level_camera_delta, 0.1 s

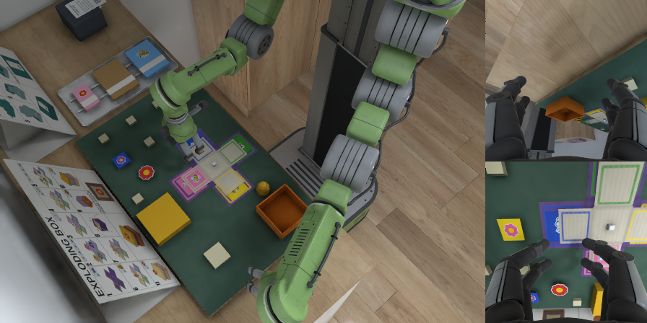R -194 1161 653, 0 100 -1, 64 0 -77, 50, tips 18 -33 147, 18 33 147, -18 32 147, -18 -32 147. L 55 1132 275, 4 91 41, -100 0 9, 124, tips 18 70 147, 18 -70 147, -18 -70 147, -18 70 147. Base. Camera 2085, -3 89 46, 100 3 0

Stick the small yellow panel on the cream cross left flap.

R481500549501500500501i500500500m500501500r500500500 L499500500500500500499t500499500i500500500m500500500r500500500 B500500500
